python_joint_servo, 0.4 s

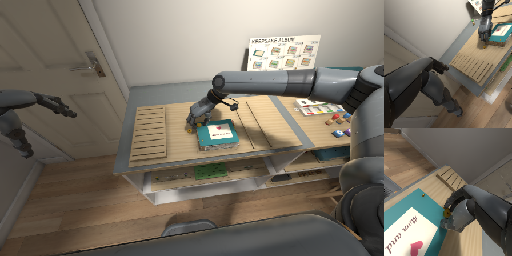R joints 76 64 -84 104 120 -48 -56, 529 -102 74, 1 0 -100, -9 100 -1, 30, tips 16 23 123, 26 69 124, 6 69 124, -13 40 66. L joints 67 146 -64 136 -48 46 164, 372 294 307, 0 1 -100, -94 34 0, 96, tips 17 13 122, 29 -106 123, 6 -107 125, -18 -107 121. Torso joints 677. Base. Head -8 52. Camera 124 -11 575, 61 -8 -79, -14 -99 0
right.servo_j([1.322, 1.123, -1.462, 1.816, 2.092, -0.843, -0.977])
right.gripper.move(0.030)
right.move_thumb(0.016, 0.023, 0.123)
right.move_index(0.026, 0.069, 0.124)
right.move_middle(0.006, 0.069, 0.124)
right.move_ring(-0.013, 0.040, 0.066)
left.servo_j([1.166, 2.545, -1.124, 2.382, -0.846, 0.798, 2.856])
left.gripper.move(0.096)
left.move_thumb(0.017, 0.013, 0.122)
left.move_index(0.029, -0.106, 0.123)
left.move_middle(0.006, -0.107, 0.125)
left.move_ring(-0.018, -0.107, 0.121)
torso.move(0.677)
base.move(0.000, 0.000, 0.000)
head.move(-0.139, 0.906)

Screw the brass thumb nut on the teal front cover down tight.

right.servo_j([1.355, 0.840, -1.386, 1.447, 2.211, -1.447, -1.718])
right.gripper.move(0.029)
right.move_thumb(0.017, 0.024, 0.124)
right.move_middle(0.006, 0.069, 0.125)
left.servo_j([1.171, 2.545, -1.113, 2.375, -0.838, 0.813, 2.858])
torso.move(0.672)
